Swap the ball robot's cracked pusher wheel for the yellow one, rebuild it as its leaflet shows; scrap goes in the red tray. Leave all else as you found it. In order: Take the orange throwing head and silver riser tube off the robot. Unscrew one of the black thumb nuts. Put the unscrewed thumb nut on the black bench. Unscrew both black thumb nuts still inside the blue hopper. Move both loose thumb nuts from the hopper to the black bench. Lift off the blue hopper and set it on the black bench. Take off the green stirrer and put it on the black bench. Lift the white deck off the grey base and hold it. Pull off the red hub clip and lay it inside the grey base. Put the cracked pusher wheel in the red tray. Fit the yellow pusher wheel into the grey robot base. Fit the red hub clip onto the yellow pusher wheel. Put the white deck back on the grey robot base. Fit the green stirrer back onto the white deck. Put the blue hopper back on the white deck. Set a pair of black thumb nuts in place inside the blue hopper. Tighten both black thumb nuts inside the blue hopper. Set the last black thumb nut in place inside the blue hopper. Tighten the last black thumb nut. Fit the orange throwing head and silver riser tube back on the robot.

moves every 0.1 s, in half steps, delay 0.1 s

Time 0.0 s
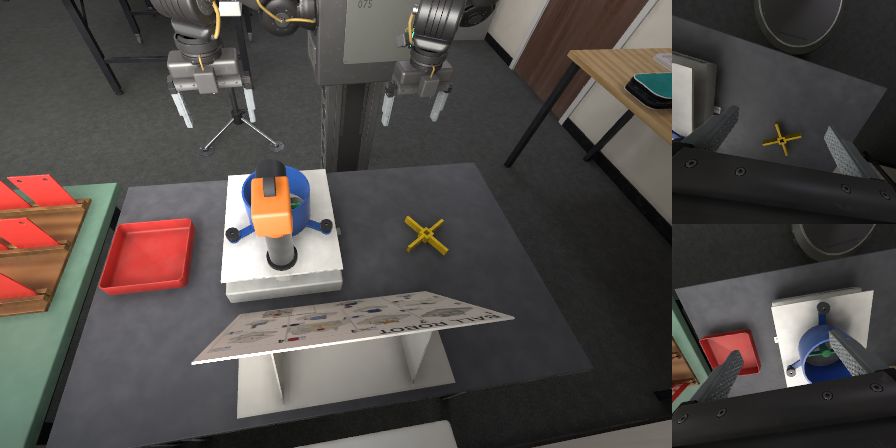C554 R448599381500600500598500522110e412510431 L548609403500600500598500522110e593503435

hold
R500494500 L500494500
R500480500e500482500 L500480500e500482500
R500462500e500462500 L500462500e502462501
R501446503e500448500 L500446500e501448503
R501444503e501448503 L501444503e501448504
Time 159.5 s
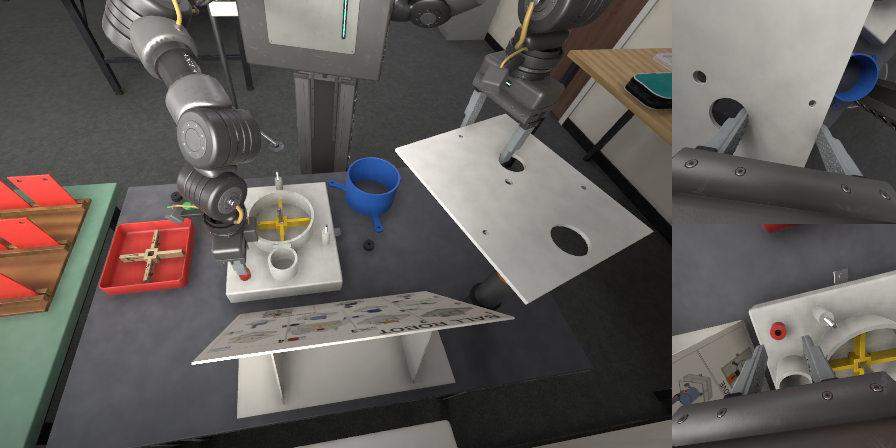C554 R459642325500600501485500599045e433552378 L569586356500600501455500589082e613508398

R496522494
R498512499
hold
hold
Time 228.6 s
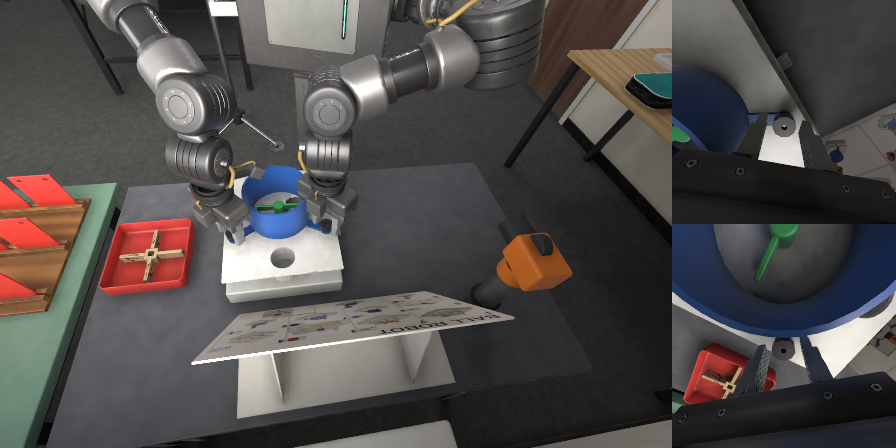C554 R453639339500600500579500438036e420535382 L502639346500600500581500441040e556545358

R502500501501570498500 L500500500500572500500
R502500501501600498500 L500500500500606500500e494478504
R502500501500612500500 L500500500500620500500
R502500501500616500500 L500500500500622500500
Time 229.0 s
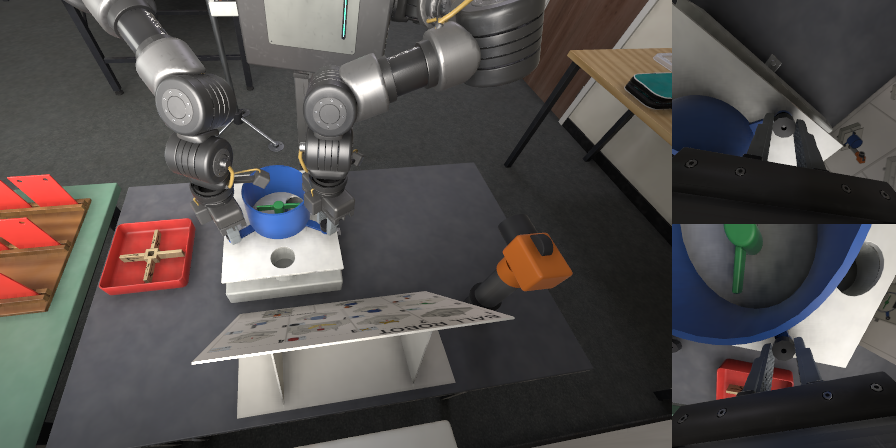C554 R452639339500600500550500413026e418538382 L502639346500600500552500414026e556544359

R502500501500616500500 L500500500500622500500e487474506
R502500501500614500500 L500500500500620500500
R503500499500616500500 L500500500500622500500
R503500499500616500500 L500500500500622500500e487474508
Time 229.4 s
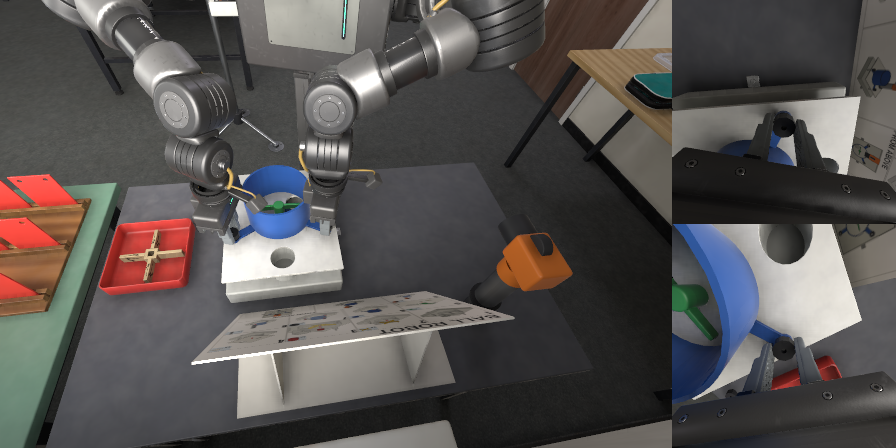C554 R452639339500600500478500402026e415543381 L502639346500600500475500403026e554539360

R503500499500616500500 L500500500500622500500
R503500499500618500500 L500500500500624500500
R501500498500616500500e496512499 L500500500500622500500e497494501
R501500498500616500500e497496501 L500500500500610500500
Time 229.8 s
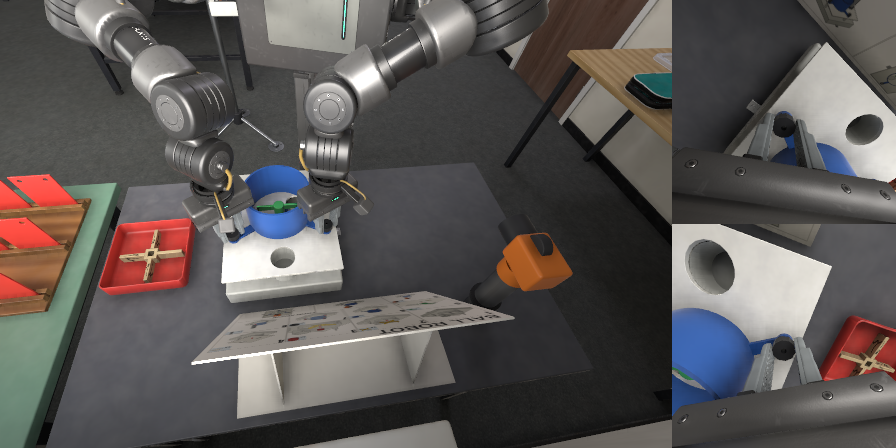C554 R452639339500600500417500444026e413549380 L502639346500600500413500450026e551534361

R501500498500616500500 L500500500500594500500e501504498
R501500498500606500500e502498501 L500500500500578500500e501506498
R501500498500590500500 L500500500501568498500
R501500498500576500500e500502500 L500500500501566498500
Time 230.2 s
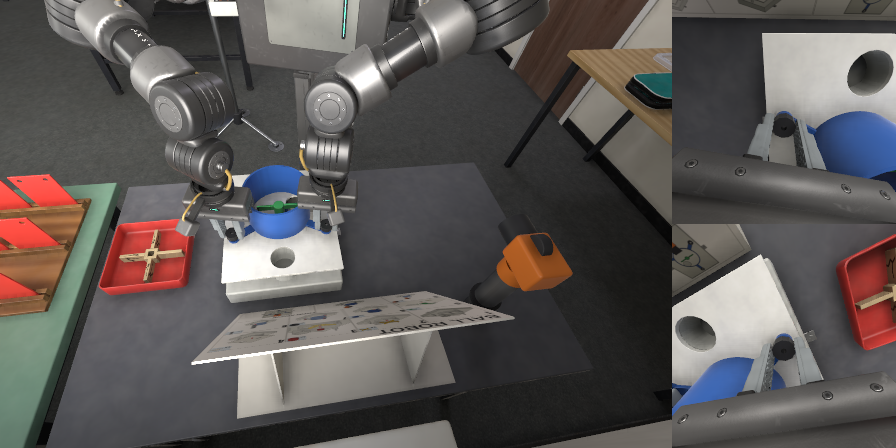C554 R453639339500600500401500514026e412549380 L502639346500600500401500512026e551535361

R501500498500570500500e504498499 L500500500501568498500e498500499
R501500498500566500500 L500500500501568498500
R501500498500566500500e500500500 L500500500500568500500
R501500498500566500500 L500500500500566500500
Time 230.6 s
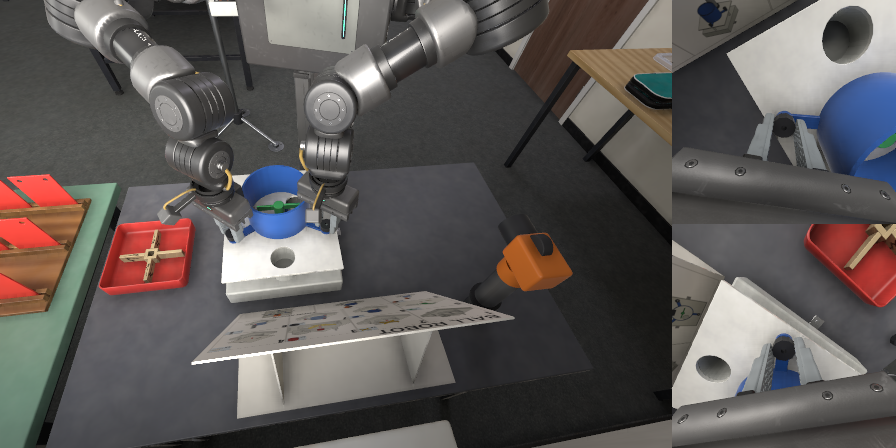C554 R453639339500600500419500558026e412549380 L502639346500600500416500554026e551535361

R501500498500568500500e506494500 L500500500500568500500e497496501
R501500498500568500500 L500500500500568500500e505508498
R501500498500568500500 L500500500500568500500
R500500500502568501500e502496501 L500500500500568500500
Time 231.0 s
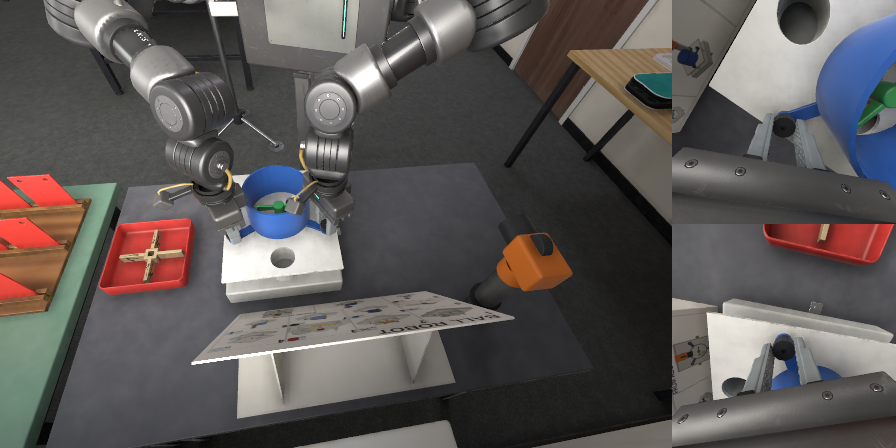C554 R453639339501600500446500584026e412549380 L502639346500600500442500582026e551534361

R498500499502566501500 L500500500500568500500e495494502
R498500499502566501500 L500500500500568500500e503508497
R500500500500498500500 L500500500500498500500e500500500
hold
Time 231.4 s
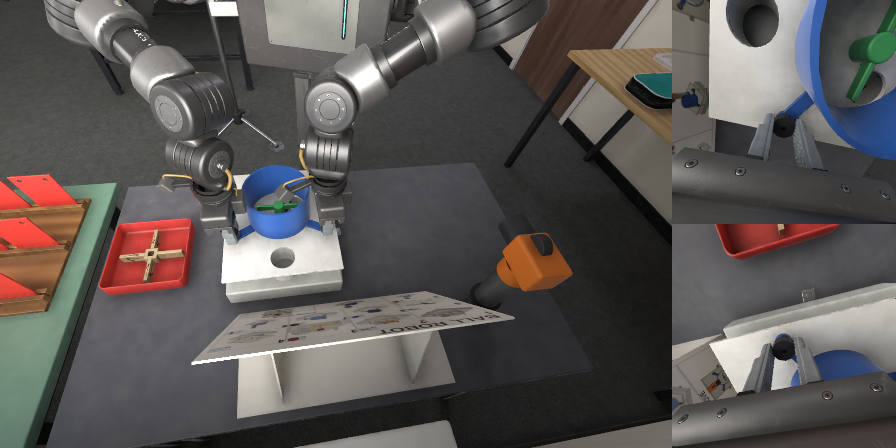C554 R453639339501600500492500600026e412549380 L502639346500600500487500599025e551534361

hold
hold
hold
R500500500500524500500
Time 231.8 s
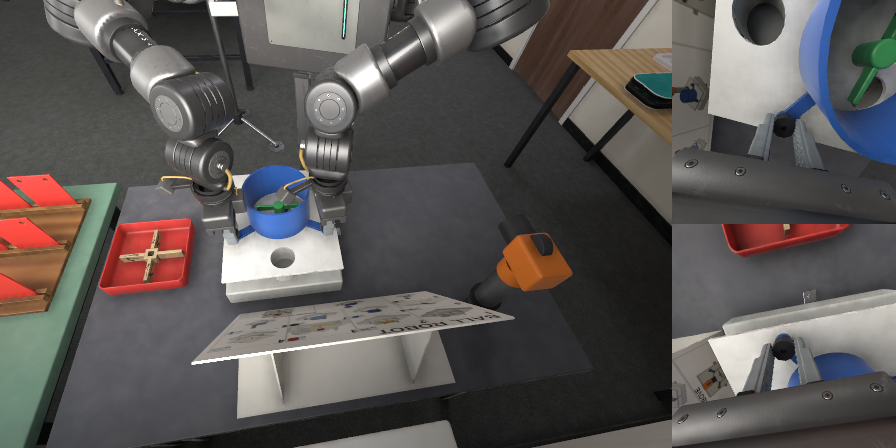C554 R453639339501600500481500598026e412548380 L502639346500600500477500597025e551533362

R500500500500548500500e500500500
R500500500500566500500
R500500500500566500500e500500500
R500500500500492500500 L500500500500500500500
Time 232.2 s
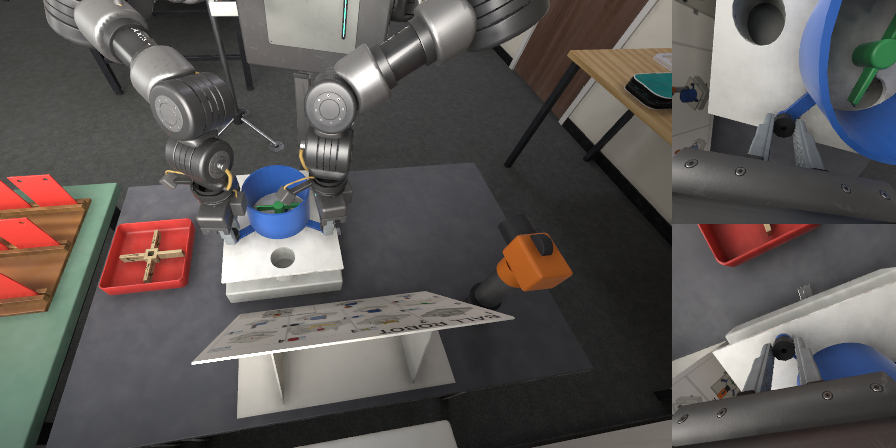C554 R453639339501600500505500600026e412548380 L502639346500600500476500597025e551533362

hold
hold
hold
hold
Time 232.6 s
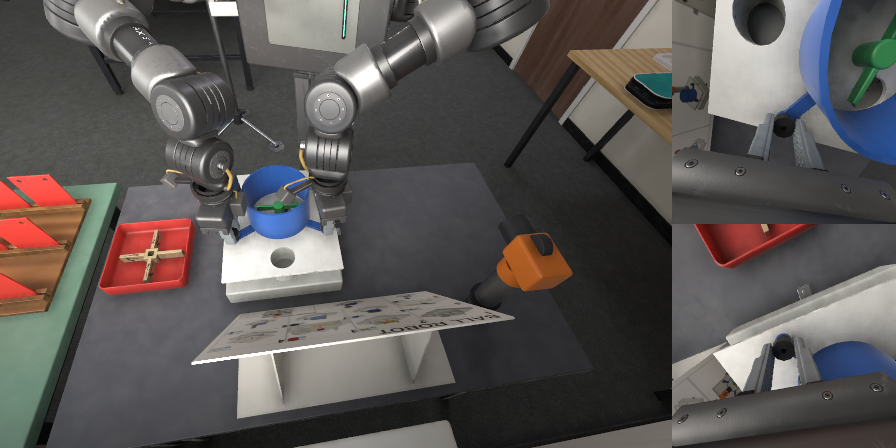C554 R453639339500600500502500600026e413548380 L502639346500600500476500597025e551534362

R500500500500500500516 L500500500500500500540
L500500500500500500540
L500500500500500500540
L500500500500500500540
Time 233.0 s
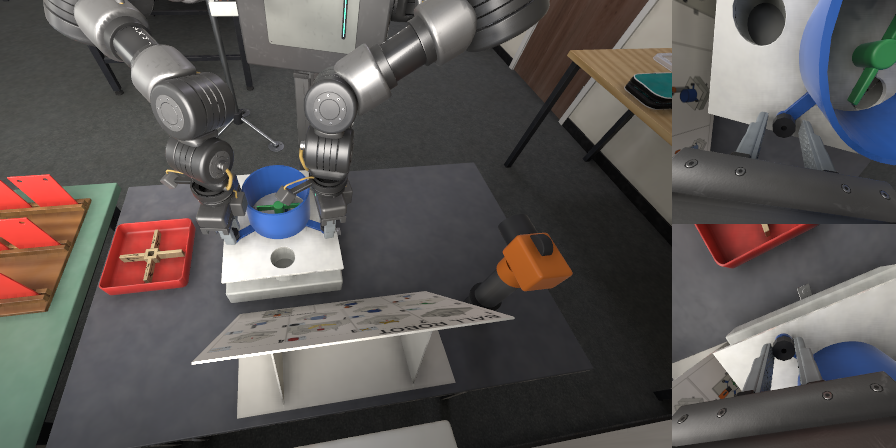C554 R453639339501600500502500600034e413548380 L502639346500600500476500597048e551533362

L500500500500500500533
hold
hold
hold
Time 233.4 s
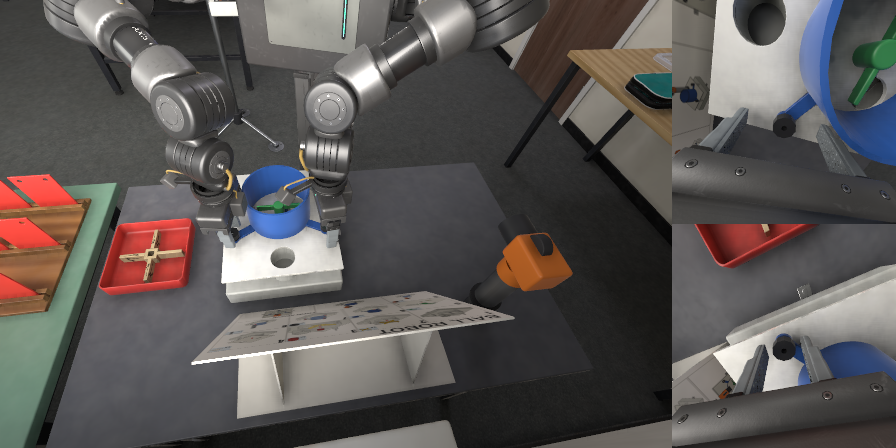C554 R453639339501600500502500600042e413548380 L502639346500600500476500597088e551534362

R500498500
R500490500 L499494502
R499478502 L502486501
R499460502 L507472498498498499500
R499444504500498500500e497456509 L519460494498492499500
R492444510500494500500e489450513 L542450483494482500500
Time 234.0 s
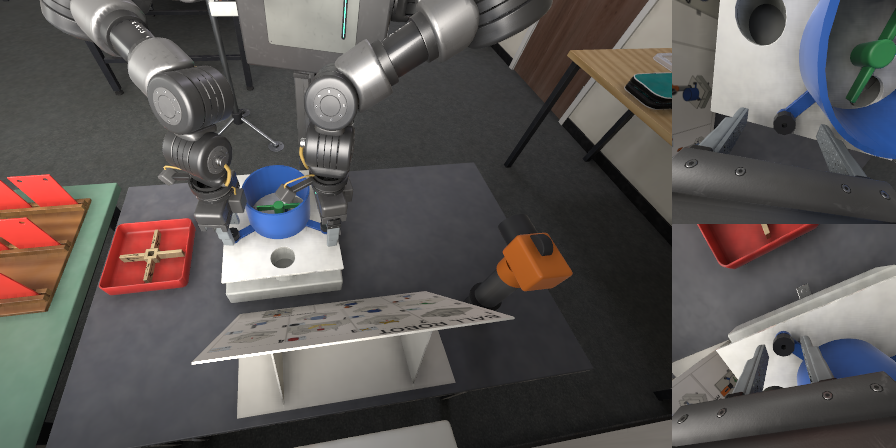C554 R453635339501600500502500600042e412545381 L502637346500600500476500597088e551532362

R484458522500488500500e476456515 L569444471491472501500
R474486538500478500500 L589440463487466500500e587466517
R466510550500470500500 L597436459487462500500e597478519
R455532563500462500500 L599436458487460500500e595480525
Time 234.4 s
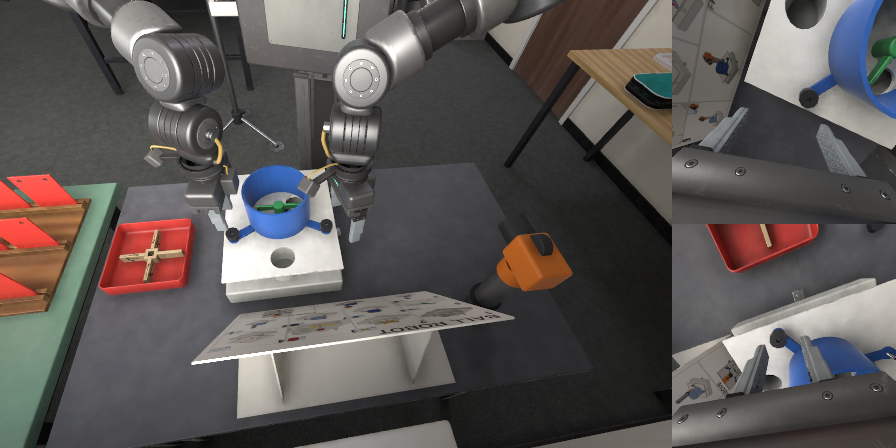C554 R450627342501600500494500600042e408537383 L513627341500600494461505592088e563525365

R451542568500460500500 L599436460487460502500e589474531
R448546571500458500500 L597438459485462501500e581468536
R450548572500458500500e432528519 L599438460484462503500
R450548572500458500500 L599438460486462504500
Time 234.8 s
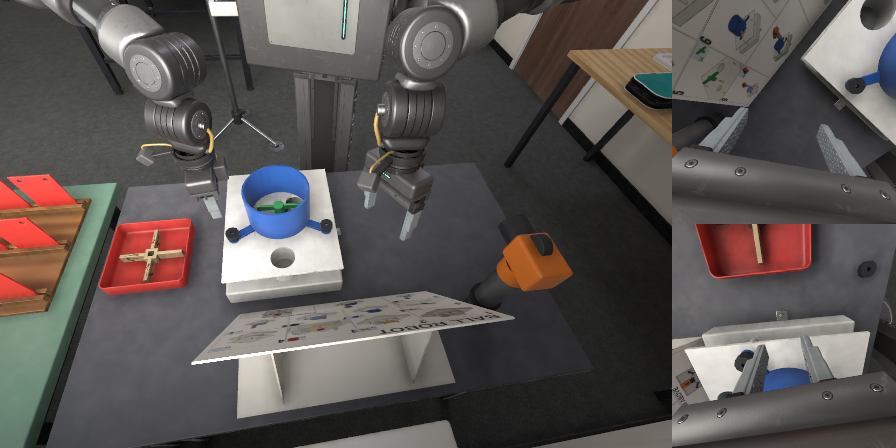C554 R441634355501600499469501595042e395539387 L532614334502599486439512578088e580520370

R450550572502458501500 L599436458485460506500
R450548572502458501500 L597436458485462506500
R450550572500458500500 L599436460485462506500
R450548572500458500500 L599436460485462507500
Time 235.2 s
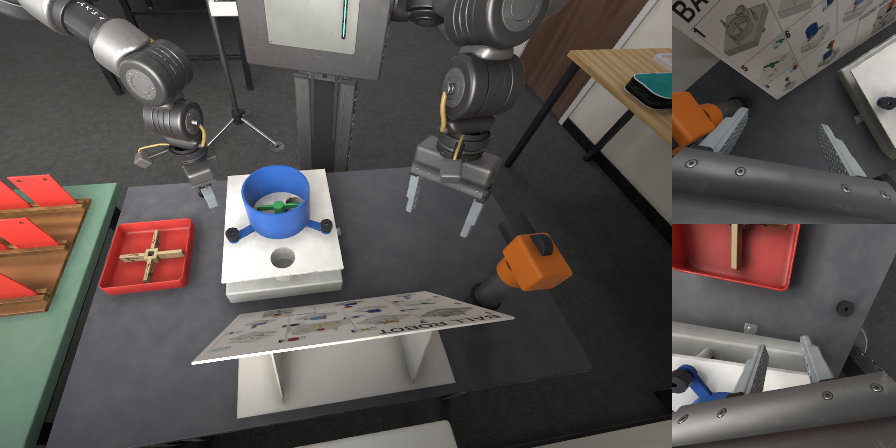C554 R432644368500600500444500583042e383545391 L551603326503597477421516559088e595517378

R448548571500458500500 L596436461485462507500e551488541
R450546570500460500500 L597438459484462509500e546490539
R452546566499462502500 L597438459484462509500e542492538
R463536553499470502500 L592450462485464512500e538502530
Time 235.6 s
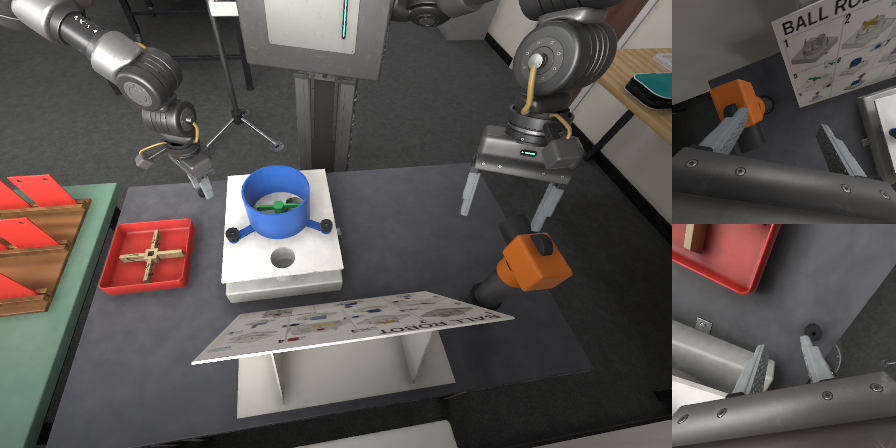C554 R422653382501600500423501564042e373550396 L569590318504595468408516535088e605515386

R477524535500478500500 L581466467488464511500
R490512518 L564498474489464513500
R495504507502496501500 L545524480491464514500
L527554488494464513500
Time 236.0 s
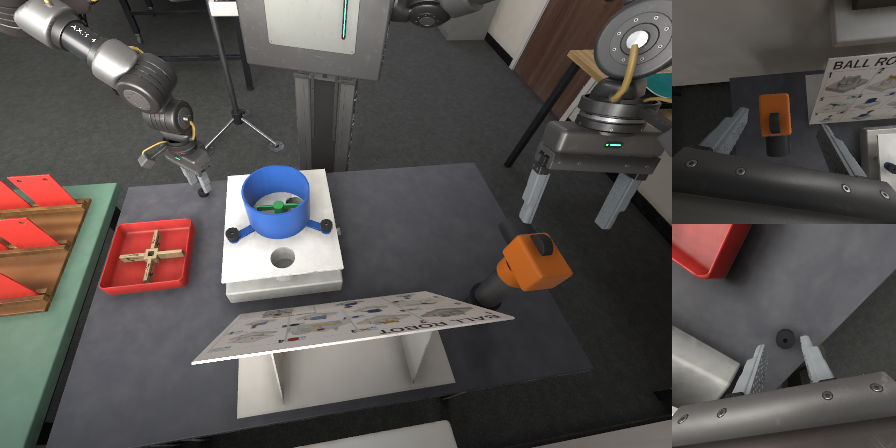C554 R417658390500600499414501551042e367555400 L585583311505592462401510511088e612516390

L513568494496468511500
L503564499497474509500
L500546500497482508500
L499526502
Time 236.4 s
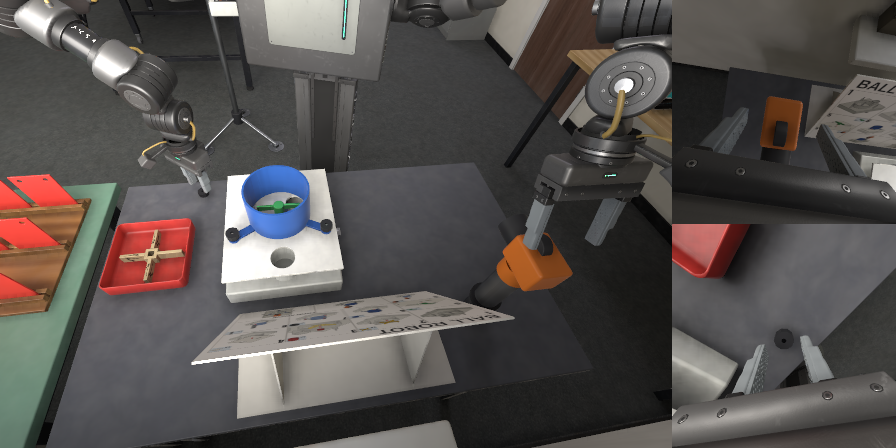C554 R417658390500600500414500551042e368554400 L589595310506591460401502489088e616523389

hold
R500500500
hold
hold
R500506500 L500504500
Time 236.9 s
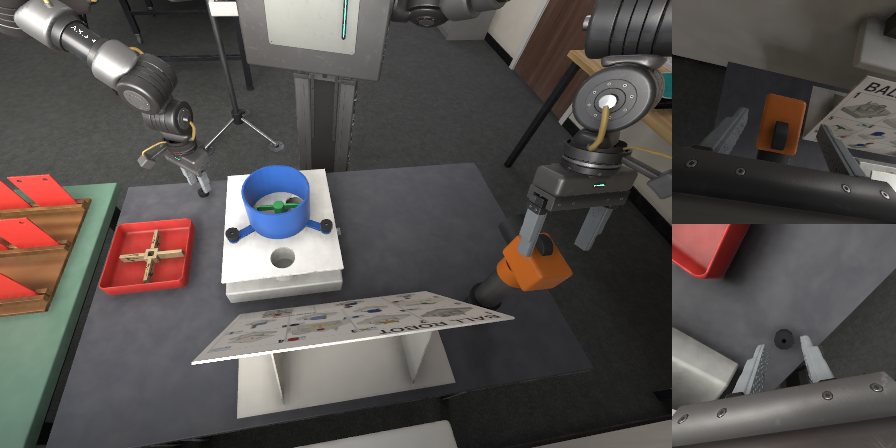C554 R417658390500600500414500551042e368555400 L589598310506591460401500485088e616525388

R500514500 L500508500
R500526500 L500518500499500502500
R500534500 L500526500
R500532500 L500540500e511532493
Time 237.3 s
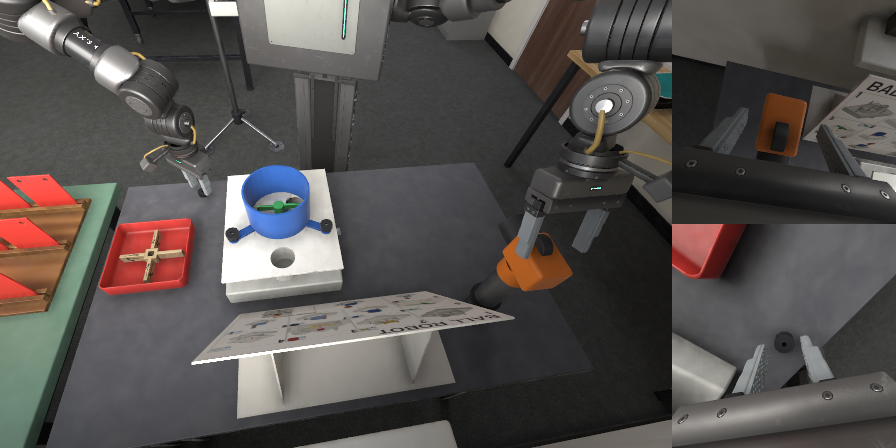C554 R417661390500600500414500551042e368556399 L588600310506591460401500486088e617526388

R500522500 L500546500e510540489
Re494516504 L500550500e510542489
R500504500 L500546500
L500536500
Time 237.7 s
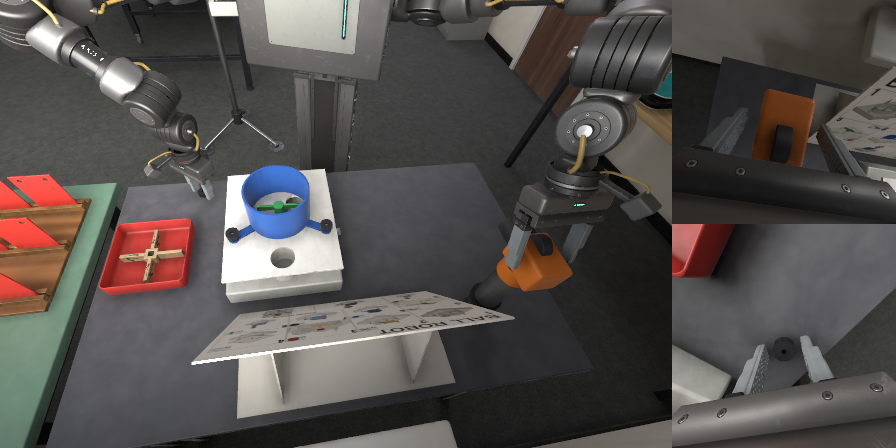C554 R417665390500600500414500551042e368561399 L589609310506591460401500485088e619533387

L500522500
L500512500
hold
hold
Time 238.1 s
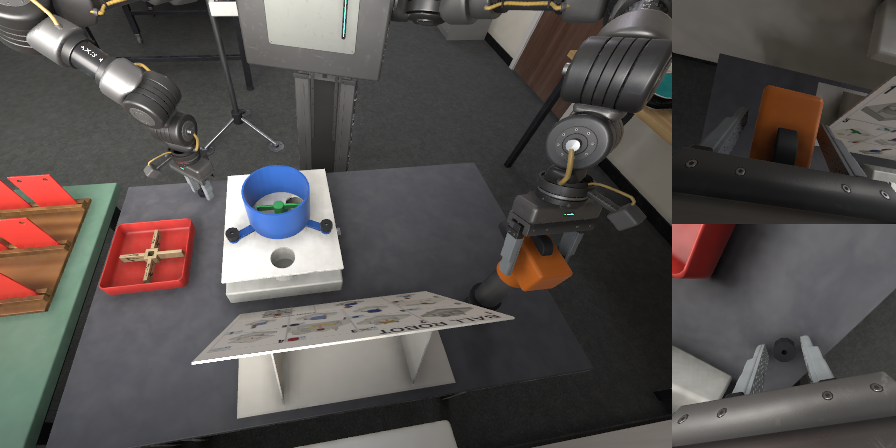C554 R417665389500600500414500551042e368562399 L589613310506591459401500485088e619536386

hold
R500500500498500499460
R500500500498500499460
R499500502500500500460
R499500502500500500461
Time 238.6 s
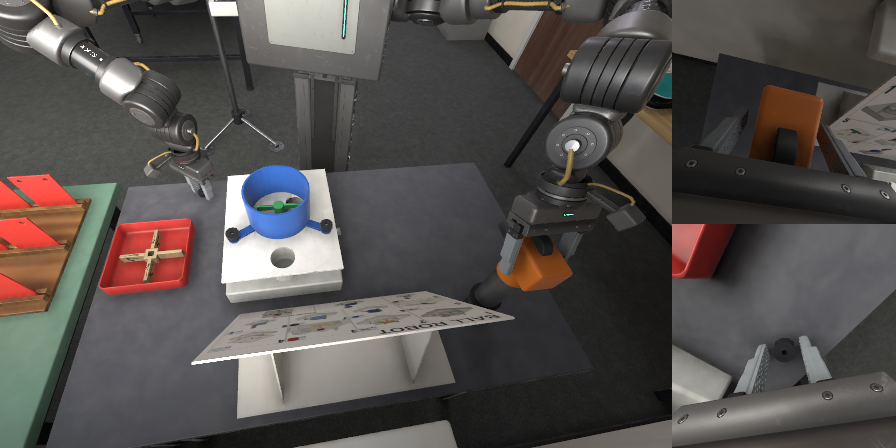C554 R417665389500600499414500551032e367562400 L589613310506591459401500486088e619536386

hold
R500500500500500500500
R500498500
R500490500
R500480500
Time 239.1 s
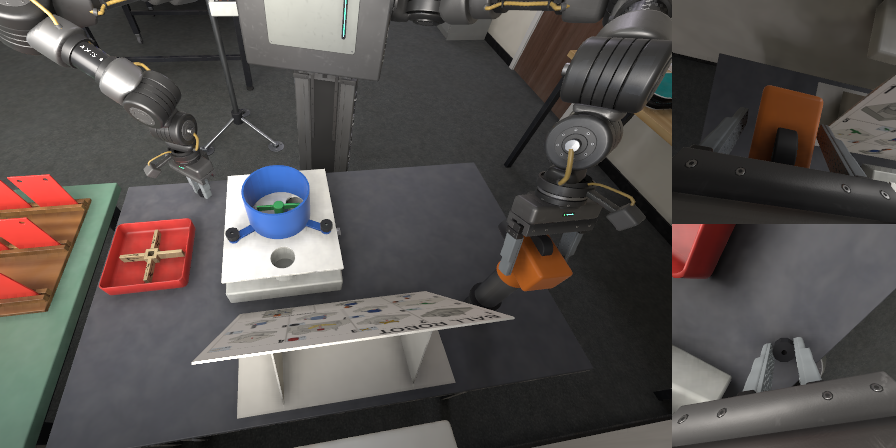C554 R417665390500600500414500551026e367562400 L589613310506591459401500486088e619536386

R502460501
R506444500500498500500
R518430498500492500500
R530426498500484500500e525438490
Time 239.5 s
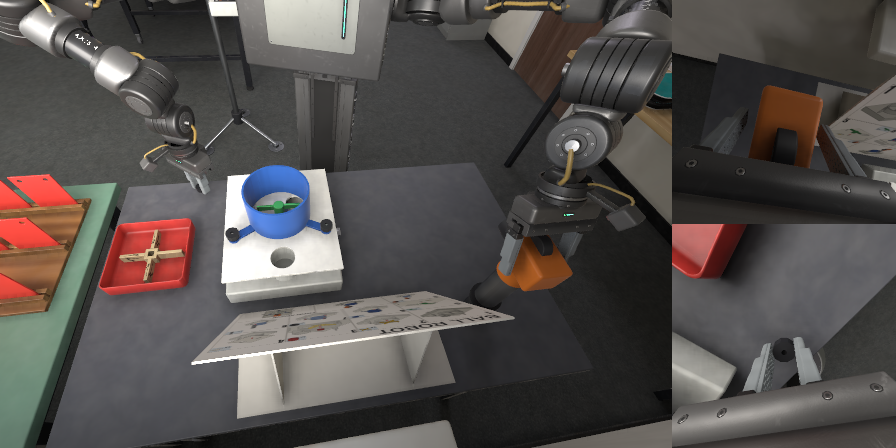C554 R417659390500600499414500551026e367557400 L588613310506591459401500486088e619536386

R552426497500476500500e544434477
R567424496502468501500
R580424494502462501500
R587424494500458500500
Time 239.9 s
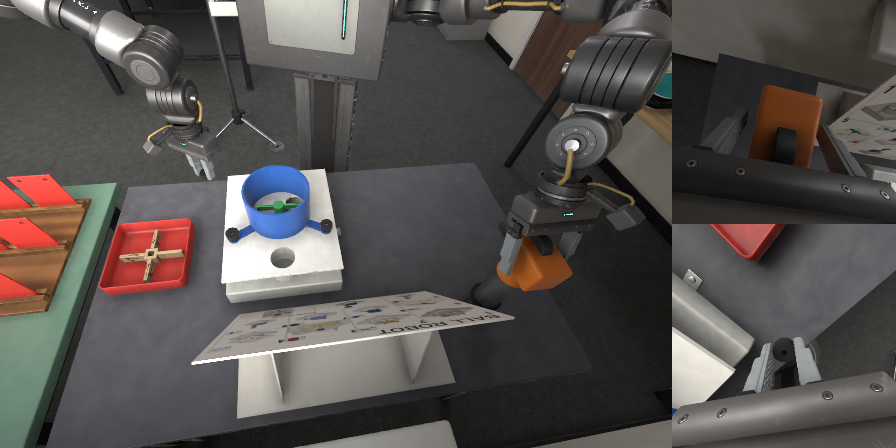C554 R426645389500600499408500538026e374545397 L588613310506591459401500486088e619536386

R589424495500458500500
R587426494500458500500
R589426495500458500500e579434487
R589426495501458498500e576434495
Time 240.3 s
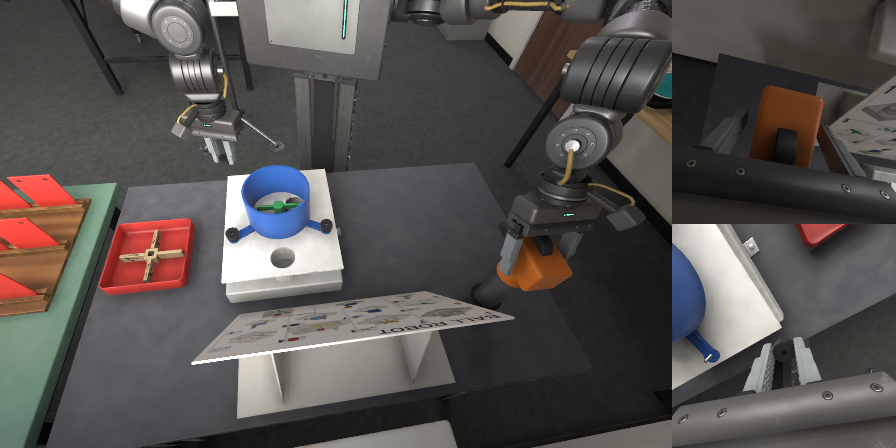C554 R442630388500600499401500512026e388533392 L589613310506591459401500485088e619536386

R589426495501458498500
R585430493500458500500
R579444493500458500500
R567464496500458500500
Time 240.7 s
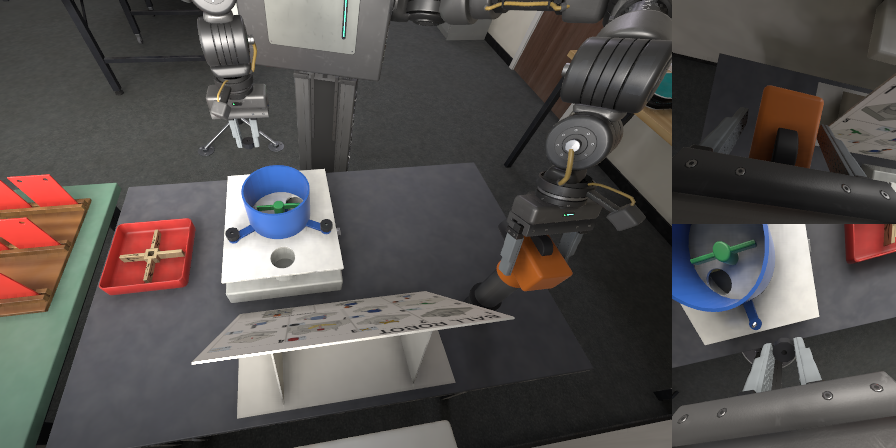C554 R459617386500600499401500484026e403521391 L589613310506591459401500485088e619536386

R552496497500458500500
R537526498500458500500
R520556498500460500500
R507570498501462498500
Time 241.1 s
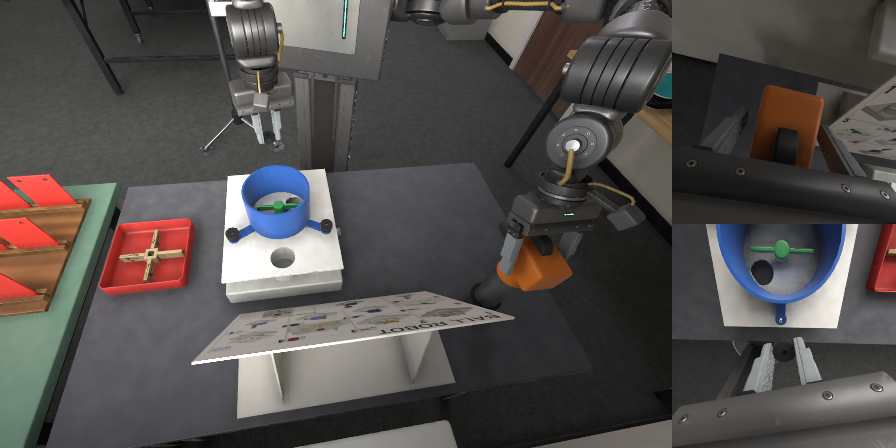C554 R470614386500600500410500457026e413519389 L589613310506591459401500486088e619536386

R500562500501472498500
R498544499500474500500e508526488
R500522500498444499500e510504497 L499498502
R500508500498406499500
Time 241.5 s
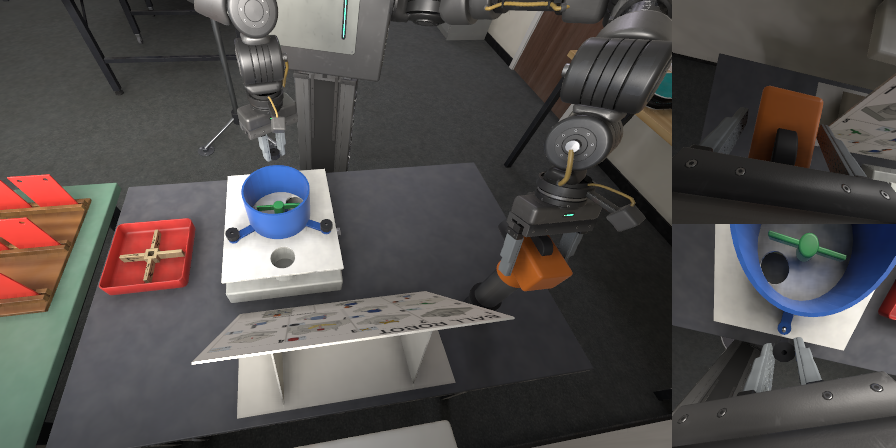C554 R471625385500600500420500439026e416527385 L588613309506591460401500486088e619536386

R501500503500380500500
R499500502499382502500
R500500500500418500500
R500498500500462500500
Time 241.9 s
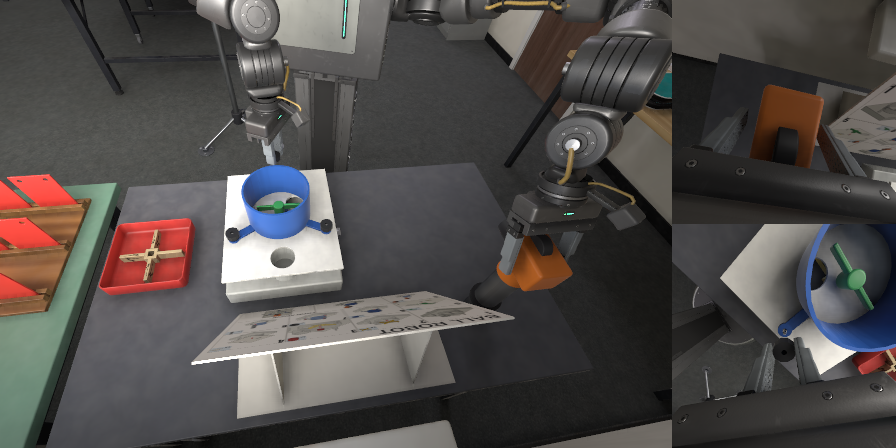C554 R471627386500600500476500403026e417526385 L589613310506591459401500486088e619536386

hold
hold
hold
R500504500
R500510500
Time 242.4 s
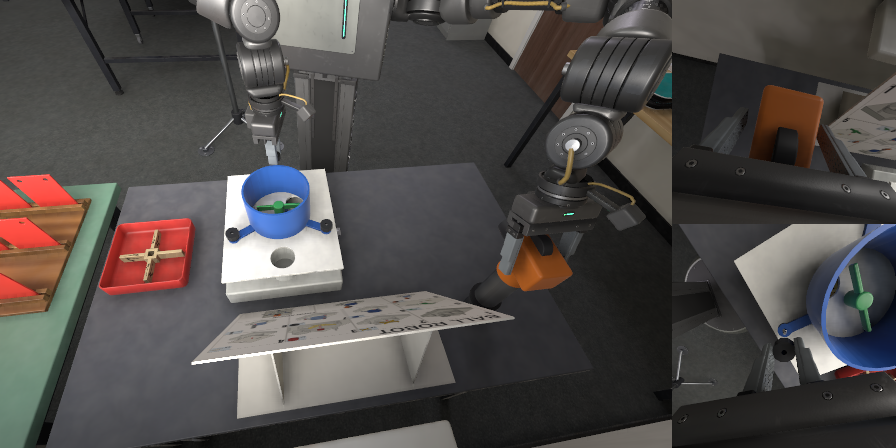C554 R471626386500600500492500400026e417526386 L589613310506591459401500486088e619536386

R500522500
R501530498
R501534498
R501534498
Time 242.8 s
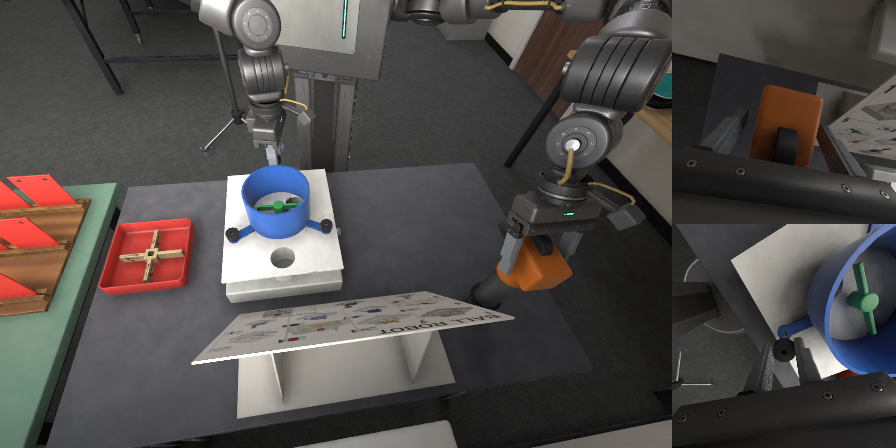C554 R471630385500600500492500400026e418529384 L589613310506591459401500486088e619536386

R500530500
R500524500e510516495
R500520500e508512496
R500518500e503508497
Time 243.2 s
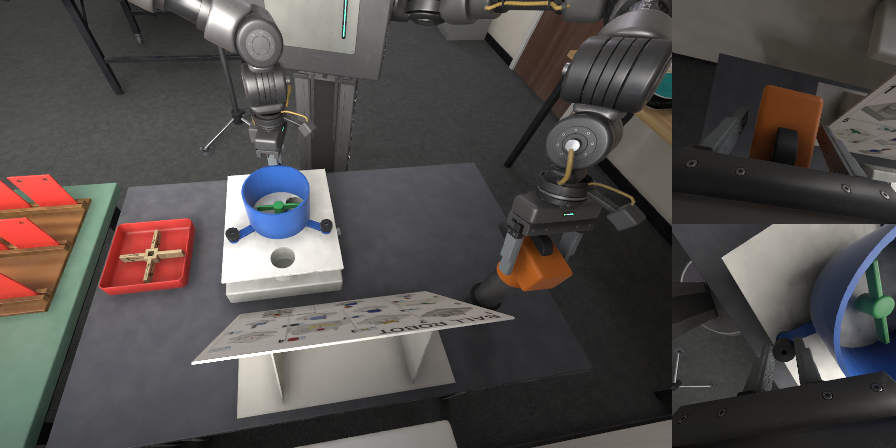C554 R471636385500600500492500400026e419533383 L589613310506591459401500486088e619536386

R500514500
R500508500
hold
hold
